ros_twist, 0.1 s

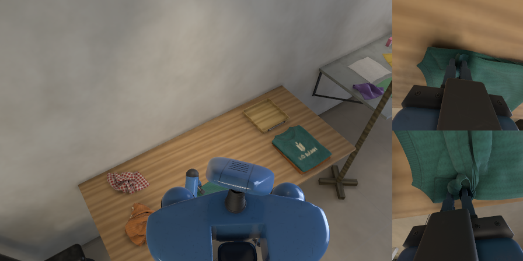R 325 58 837, 0 -1 -100, 51 -86 1, 20. L 520 172 837, 1 0 -100, 50 -86 0, 13. Base. Camera -544 123 2741, 64 1 -77, -2 -100 -3

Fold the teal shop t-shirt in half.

right_twist: {linear: {x: -0.008, y: 0.011, z: -0.005}, angular: {x: 0.00, y: 0.00, z: 0.00}}
right_gripper: {position: 0.026}
left_twist: {linear: {x: -0.011, y: 0.013, z: 0.003}, angular: {x: 0.00, y: 0.00, z: 0.00}}
left_gripper: {position: 0.026}
cmd_vel: {linear: {x: 0.000, y: 0.000}, angular: {z: 0.00}}
